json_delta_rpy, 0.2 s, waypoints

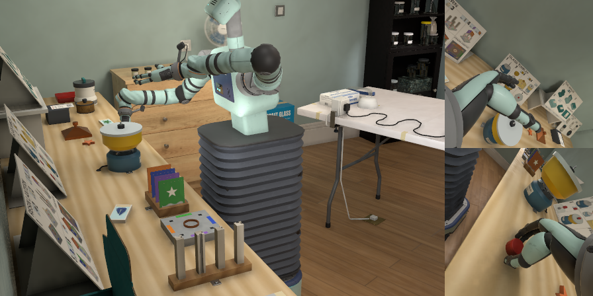R 411 -371 14, 0 -1 -100, 36 93 -1, 41, tips 13 13 105, 18 67 106, 3 65 105. L 432 83 413, 28 -96 -5, -90 -28 33, 81, tips 13 10 103, 18 -89 104, 3 -89 105. Base. Camera 923 1859 783, -38 -86 -34, -91 41 -2

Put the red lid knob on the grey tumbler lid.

{"right": {"position": {"x": 0.0, "y": 0.1, "z": 0.3}, "rotation": {"roll": -0.1, "pitch": 0.0, "yaw": 0.0}, "grip": 0.41, "thumb": {"thumb_x": 0.0, "thumb_y": 4.0, "thumb_z": 0.0}, "index": {"index_x": 0.0, "index_y": -5.6, "index_z": 0.0}, "middle": {"middle_x": 0.0, "middle_y": -5.0, "middle_z": 0.0}}, "left": {"position": {"x": 0.0, "y": -0.2, "z": 0.0}}, "base": {"forward": 0.0, "left": -0.2, "turn_left": 0.0}}
